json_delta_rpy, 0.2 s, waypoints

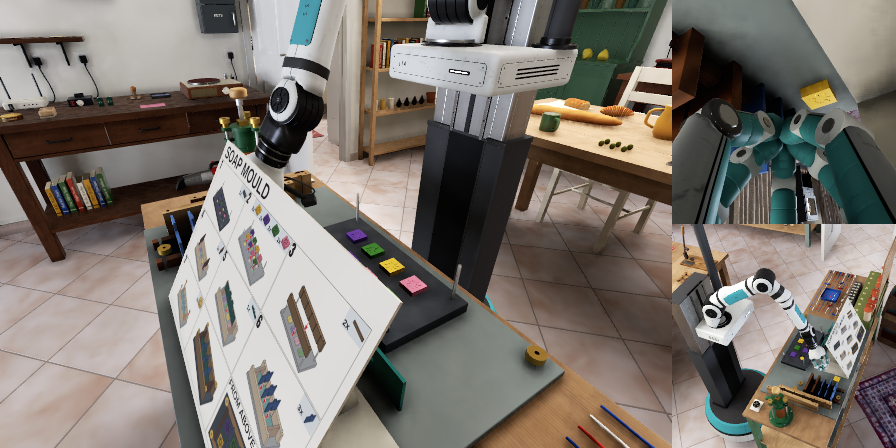R 668 92 102, 47 -21 -86, 88 9 46, 6, tips 0 -14 144, 8 -4 144, 6 8 144, -6 8 144, -8 -4 144. Base. Camera 782 674 441, -43 -74 -52, -86 50 0

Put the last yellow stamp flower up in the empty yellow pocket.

{"arm": {"position": {"x": 16.2, "y": 7.9, "z": -10.0}, "rotation": {"roll": -4.2, "pitch": -2.7, "yaw": 3.8}, "grip": 0.00, "thumb": {"thumb_x": 0.0, "thumb_y": -0.6, "thumb_z": 1.1}, "index": {"index_x": 1.2, "index_y": 1.0, "index_z": 0.1}, "middle": {"middle_x": -0.4, "middle_y": -1.4, "middle_z": -0.4}, "ring": {"ring_x": 0.4, "ring_y": -1.4, "ring_z": -0.4}, "little": {"little_x": -1.2, "little_y": 1.0, "little_z": 0.1}}, "base": {"forward": 0.2, "left": -0.1, "turn_left": 0.0}}
